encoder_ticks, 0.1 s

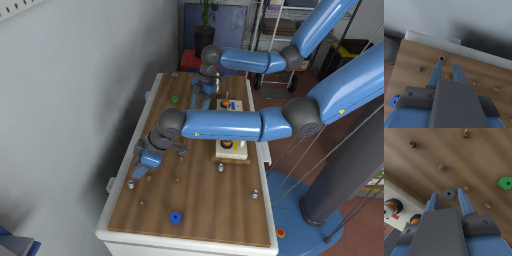R joints -15 19 83 8 -90 -33, 571 -54 69, 16 18 -97, 75 -66 0, 48. L joints 6 32 60 0 -62 0, 732 286 85, 50 5 -86, 10 -99 0, 30. Torso joints 775. Base. Camera 541 684 654, 5 -72 -69, -100 -10 2
1877,2263,2991,2134,1023,1674,48,2119,2414,2734,2051,1340,2044,30,775,0,0,2048

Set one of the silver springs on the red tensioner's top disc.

1878,2262,2994,2134,1022,1674,48,2133,2465,2622,2052,1412,2040,30,775,0,0,2048
